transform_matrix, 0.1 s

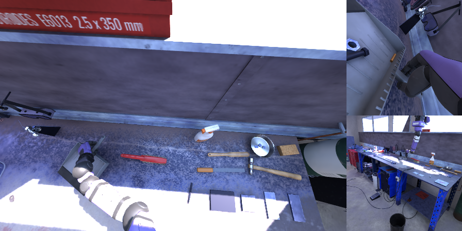R 293 516 928, 31 -4 -95, 47 87 12, 16, tips 14 29 122, 21 59 122, 4 60 123, -13 61 120, -28 56 107. Base. Head 5 69. Camera 256 4 1712, 36 3 -93, 8 -100 0
matrix: -0.824 0.472 0.314 0.293 0.486 0.873 -0.035 0.516 -0.291 0.124 -0.949 0.928; gripper: 0.016; thumb: 0.014 0.029 0.122; index: 0.021 0.059 0.122; middle: 0.004 0.060 0.123; ring: -0.013 0.061 0.120; little: -0.028 0.056 0.107
base: 0.000 0.000 0.000
head: 0.080 1.200

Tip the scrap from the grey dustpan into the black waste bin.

matrix: -0.771 0.557 0.309 0.271 0.566 0.821 -0.067 0.515 -0.291 0.123 -0.949 0.928; gripper: 0.001; thumb: 0.020 0.070 0.099; index: 0.020 0.040 0.115; middle: 0.005 0.047 0.117; ring: -0.012 0.052 0.117; little: -0.028 0.056 0.108
